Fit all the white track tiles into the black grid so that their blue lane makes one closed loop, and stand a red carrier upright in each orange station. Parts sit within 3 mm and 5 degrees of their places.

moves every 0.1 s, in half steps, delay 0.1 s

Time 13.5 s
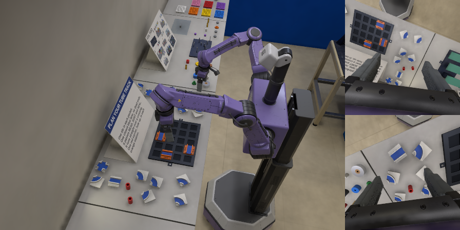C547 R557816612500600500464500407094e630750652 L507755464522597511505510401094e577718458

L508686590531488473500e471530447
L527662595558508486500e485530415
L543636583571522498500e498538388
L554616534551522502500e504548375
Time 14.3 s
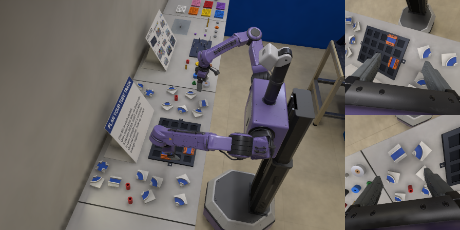C547 R557816612500600500464500407094e630750652 L518802472536588531498533406094e575734426

L501566414466504523500e518574415
L490554420467502527500e522572424
L480542431471498530500e522570435
L476532440476496531500e524566444
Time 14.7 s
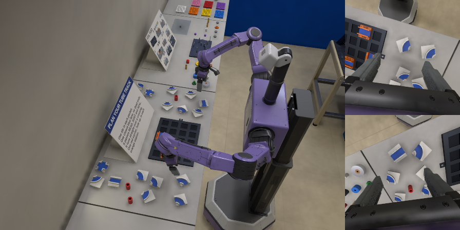C547 R557816612500600500464500407094e630750652 L517812458523597512494514401094e578746413

L471524449480494531500e522560455
L473516456483492528500e520548466
L477510464487492525500e519540472
L483506475489494518500e514530479
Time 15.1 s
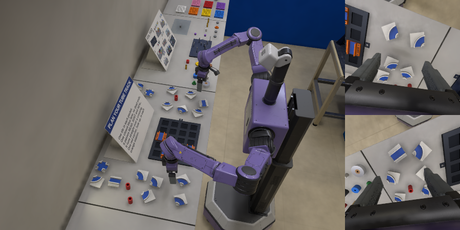C547 R557816612500600500464500407094e630750652 L513816450506600503496503400094e581755406

L489502484494496513500
hold
hold
L500500500
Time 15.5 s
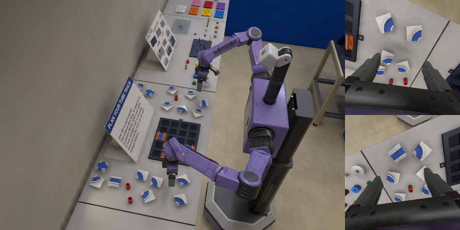C547 R557816612500600500464500407094e630750652 L511816448500600500498500400094e583758404

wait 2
R499502494500500502460 L494500501500490500460
R498504488500502502460 L488502500500478500460
R497508482500502500460 L480506500500466500460
R495514476500502500464 L473510499500458500460
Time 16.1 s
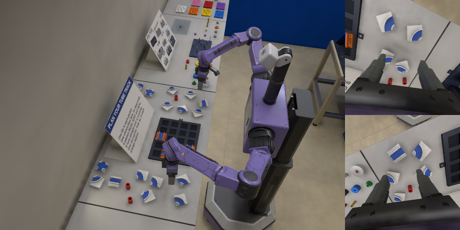C547 R557816611500600500464500407040e629749652 L510816448500600500506500400050e581757405

R495520473 L467514500500456500500
R494526469 L465516501500454500500
R494532469 L464520501498454500500e471486526
R493538467500502500500 L464524501498454500500
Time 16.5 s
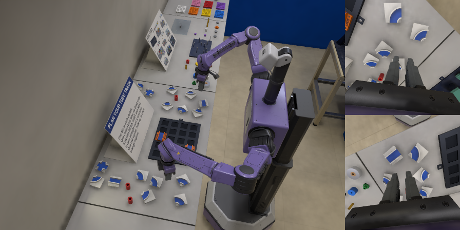C547 R556820607500600500463500407018e624747650 L504819448500600500531500405019e577753409

R493544467 L463528499500454500500
R493548467e464502493 L463530499500454502500
R496552468 L463532499500454502500
R496554468498502500500 L464534501500454502500
